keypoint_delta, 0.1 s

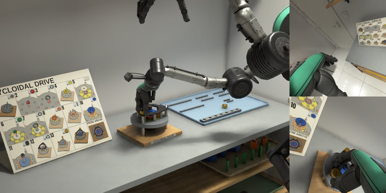R -5 641 1639, -1 100 0, -31 -1 95, 30, tips 15 24 124, 24 69 125, 6 69 125, -10 40 66, -21 39 60. L 52 207 1199, 0 100 -1, 100 0 3, 96, tips 15 12 123, 21 -106 124, 4 -106 125, -13 -107 122, -28 -104 102. Base. Camera 1572, 0 34 94, 100 0 0

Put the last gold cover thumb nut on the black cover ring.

R504491503502500497499500505t500499500i499502500m500502500r500500500l500500500 L500500500 B500500500
